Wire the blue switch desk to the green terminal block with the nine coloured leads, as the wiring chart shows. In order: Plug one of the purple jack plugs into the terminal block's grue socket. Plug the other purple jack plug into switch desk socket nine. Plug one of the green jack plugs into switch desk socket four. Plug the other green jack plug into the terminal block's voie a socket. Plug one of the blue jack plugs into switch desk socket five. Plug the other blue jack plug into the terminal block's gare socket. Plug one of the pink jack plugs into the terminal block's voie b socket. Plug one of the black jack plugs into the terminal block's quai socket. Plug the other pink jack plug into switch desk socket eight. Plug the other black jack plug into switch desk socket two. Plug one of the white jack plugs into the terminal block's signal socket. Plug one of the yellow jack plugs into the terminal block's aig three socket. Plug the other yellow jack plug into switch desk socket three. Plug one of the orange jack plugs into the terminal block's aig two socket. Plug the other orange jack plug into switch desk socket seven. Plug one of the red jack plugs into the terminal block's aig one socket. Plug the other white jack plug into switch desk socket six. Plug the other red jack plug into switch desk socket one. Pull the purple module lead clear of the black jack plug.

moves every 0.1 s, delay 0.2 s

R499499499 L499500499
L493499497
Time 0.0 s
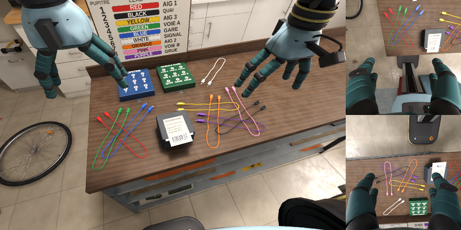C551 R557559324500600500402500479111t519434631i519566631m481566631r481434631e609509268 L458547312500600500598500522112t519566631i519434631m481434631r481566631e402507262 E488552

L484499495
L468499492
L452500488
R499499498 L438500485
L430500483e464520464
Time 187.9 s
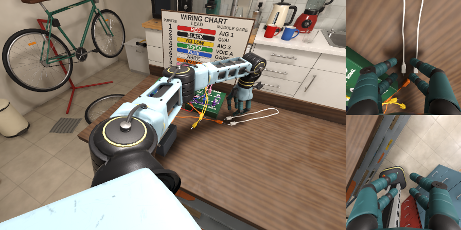C543 R607581199500600500518500402024t519480631i519520631m481520631r481480631e576540130 L572617385500600500528500404024t518520631i519480631m481480631r481520631e504560349 E566544

L499517499
L499514499t500495500i500505500m500506500r500496500
L499510499
L499506499t500495500m500506500r500496500
Lt500495500i500505500m500506500r500496500
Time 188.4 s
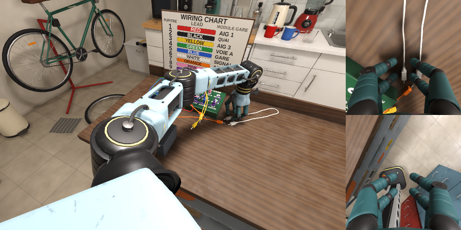C543 R607581199500600500518500402024t519480631i519520631m481520631r481480631e576540130 L571625385500600500528500404024t518520631i519480631m481480631r481520631e504563348 E566544

Lt500495500i500505500m500506500r500496500
Lt500495500i500505500m500506500r500496500
Lt500495500i500505500m500506500r500496500
L499502499t500495500i500505500m500501499r500501500
Lt500495500i500505500r500501500
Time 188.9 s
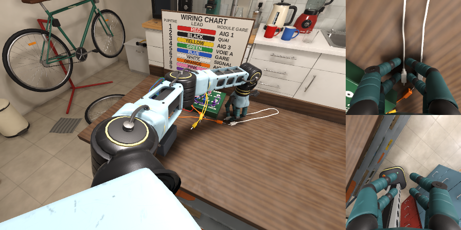C543 R607581199500600500518500402024t519480631i519520631m481520631r481480631e576540130 L571627385500600500528500404008t518511631i519487631m481488632r481515631e505563348 E566544

L499503499t500495500i500505500
L499503500t500494500i500505500
L499504500500499500500i500506500
Li500508499
L499504501t500495498i500505498m500502500r500498499
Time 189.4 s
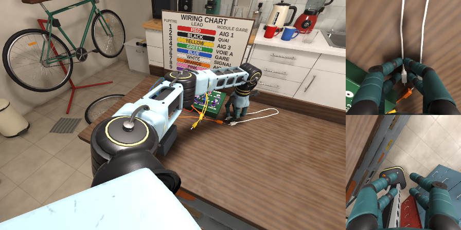C543 R607582199500600500518500402024t519480631i519520631m481520631r481480631e577540130 L572626385500600500528500404000t518505632i519491632m481488631r481515631e505563349 E566544

L499504500499500502500t500486493i500519490m500515493r500483493
L499502500t500477486i500531479m500528484r500471484
L499498500t500473481i500538471m500535476r500464477
L498486500500500500500
L496469499501499497500t500474483i500537472r500466478
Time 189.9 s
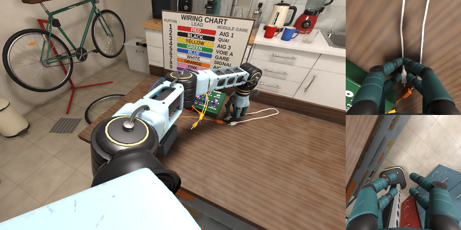C543 R607582199500600500518500402024t519480631i519520631m481520631r481480631e577540130 L572626385500600500529500404000t518504632i519493632m481490630r481513630e505563348 E566544

L490447499503494491500
L483432500505489485500
L476426507509484478500
L473429516512480474500
L482443533514478472500
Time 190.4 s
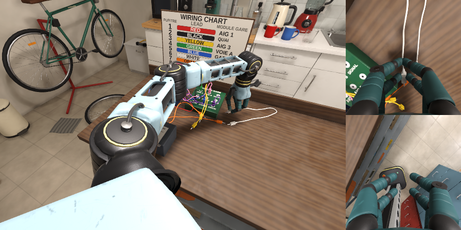C543 R607581199500600500519500402024t519480631i519520631m481520631r481480631e576540130 L569612385508600503534500406000t518503631i519493632m481490630r481512630e495558352 E566544

L494460548516477471500
L507479559519477472500
L513493564521477473500
L509509563522478476500
L501522558521481480500
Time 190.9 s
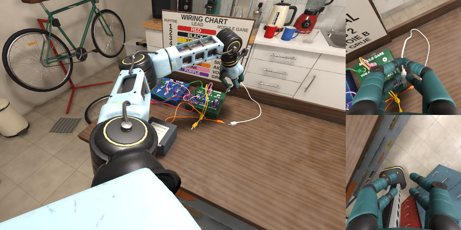C543 R607581199500600500518500402024t519480631i519520631m481520631r481480631e577540130 L565590401540586531562500421000t518503631i519493632m481490630r481512630e474554354 E566544

L492534542517487485500
L486541525511492491500
L487539511506496495500
L492532504
L496520500
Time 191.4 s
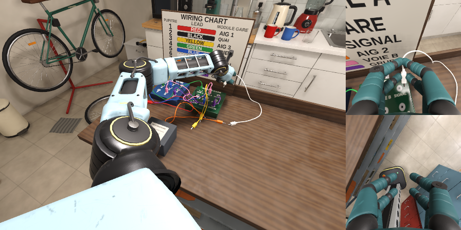C543 R607581199500600500519500402024t519480631i519520631m481520631r481480631e576540130 L566599423548563562579500439000t518502631i519493632m481490630r481512630e472557353 E566544

L499511499
hold
L499501499
hold
hold
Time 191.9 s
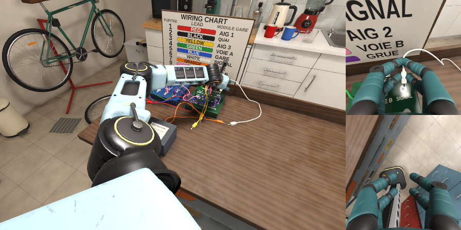C543 R607581199500600500518500402024t519480631i519520631m481520631r481480631e576540130 L564608424548560564580500440000t518502631i519493632m481490630r481512630e472559353 E566544

hold
hold
hold
L497501499503500498500
L496502497505500496500
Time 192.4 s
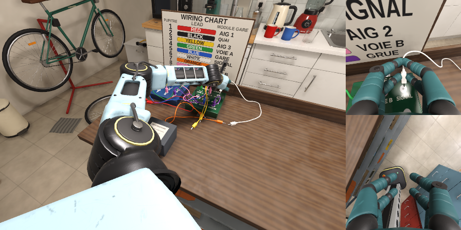C543 R607581199500600500518500402024t519480631i519520631m481520631r481480631e577540130 L564608425548560564580500440000t518502631i519493632m481490630r481512630e472559353 E566544

L495504496505500496500
L496504496
L497504497
L498504497
L498503496
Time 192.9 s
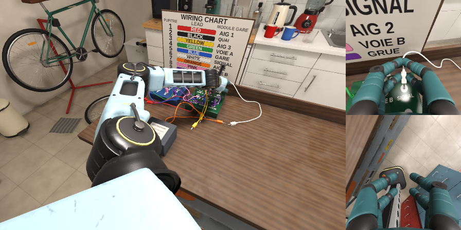C543 R607581199500600500518500402024t519480631i519520631m481520631r481480631e577540130 L563609424550556567580500440000t518502631i519493632m481490630r481512630e470559352 E566544

L497502495
L496500494
L495499493
L493499492
L492500491
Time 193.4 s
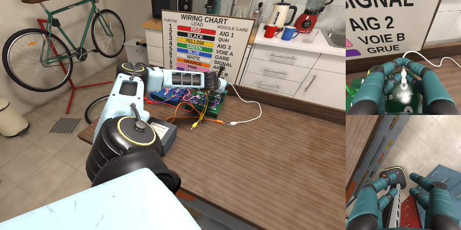C543 R607581199500600500518500402024t519480631i519520631m481520631r481480631e577540130 L562611423550555567580500440000t518502631i519493632m481490630r481512630e469559352 E566544

L493502490
L494504490
L496505493
L498506497
hold
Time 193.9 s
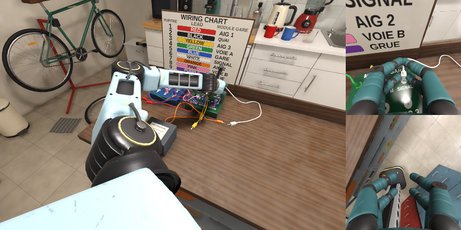C543 R607582199500600500518500402024t519480631i519520631m481520631r481480631e577540130 L560610420550554567580500440000t518502631i519493632m481490630r481512630e466558352 E566544

hold
hold
hold
L499505498
L499508498
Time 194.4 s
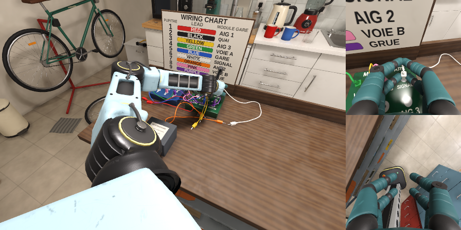C543 R607581199500600500518500402024t519480631i519520631m481520631r481480631e577540130 L560611420550554567580500440000t518502631i519493632m481490630r481512630e466558352 E566544

L500510499
L500511500
L501512501
L501512502
L502510502
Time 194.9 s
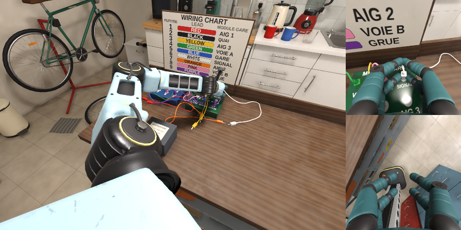C543 R608582199500600500518500402024t519480631i519520631m481520631r481480631e577540131 L560612420550554567580500440000t518502631i519493632m481490630r481512630e467558353 E566544

L502510502
hold
hold
hold
L500505501t500478485i500534476m500531480r500470481
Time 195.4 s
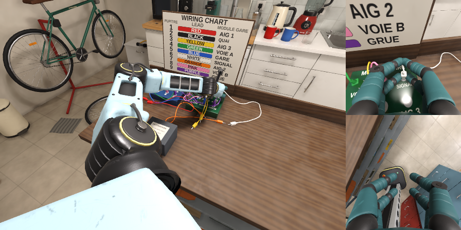C543 R608582199500600500519500402024t519480631i519520631m481520631r481480631e577540131 L561613421550554567580500440000t518502631i519493632m481490630r481512630e468559353 E566544

L499501500t500493494i500517489m500516491r500484492
L499500499t500511499i500495498m500497499r500501500
L498498498t500516500i500486500m500490501r500508501
L493493492t500517501i500486501m500489501r500509501
L486483483500500500500t500510501m500491501r500509501
L477471471498500502500t500503500m500497500
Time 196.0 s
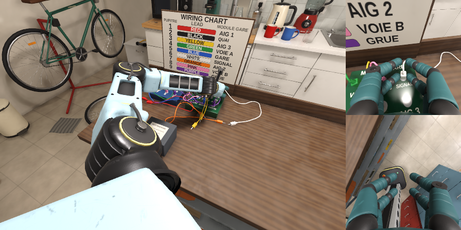C543 R608581199500600500518500402024t519480631i519520631m481520631r481480631e577540130 L560613419550555567580500440012t518515631i519486631m481484631r481516631e466558352 E566544

L470462461495501504500
L465461453488502509500t500499500r500499500
L462466448481503514500
L460477444476504519500r500498500
L459488442473505522500
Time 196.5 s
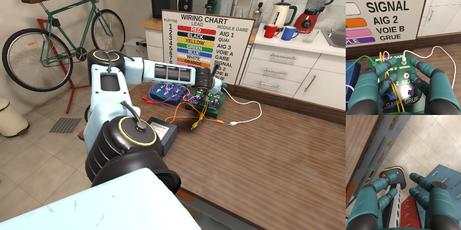C543 R607581199500600500518500402024t519480631i519520631m481520631r481480631e577540130 L549601405547563562580500440025t518521631i519480631m481479631r481522631e454549349 E566544

L459501440472506523500
L461513442473506522500
L467526451477505519500e495498497
L474537463481503515500e500503501
L483538477488502510500
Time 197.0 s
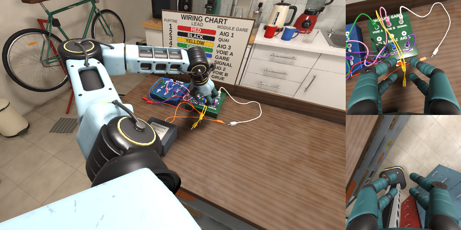C543 R608581199500600500518500402024t519480631i519520631m481520631r481480631e577540130 L532600381526591532576501435025t518520631i519480631m481479631r481520631e445540343 E566544

L491533487
L496522494
L498511497
hold
L499501499
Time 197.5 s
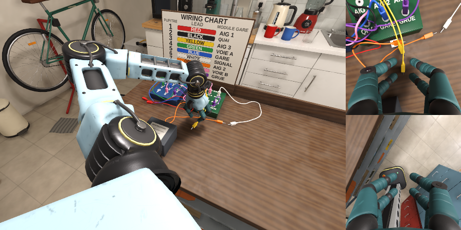C543 R607581199500600500519500402024t519480631i519520631m481520631r481480631e577540130 L526614373517597518574500433025t518520631i519480631m481479631r481520631e445541343 E566544

hold
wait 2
L501507502
L502514504500499500500
L502519505
L502520504
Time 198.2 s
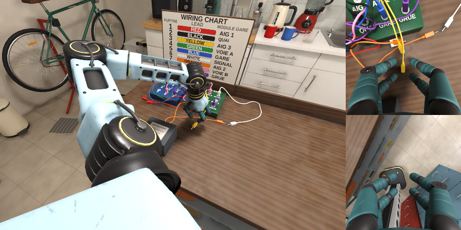C543 R607581199500600500518500402024t519480631i519520631m481520631r481480631e577540130 L526614373516597518574500433025t518520631i519480631m481479631r481520631e446542344 E566544

L502518503
L502515502t500495500i500506500m500504500r500495500
L501510501
L500506501t500495500i500506500m500504500r500495500
Lt500495500i500506500m500504500r500495500
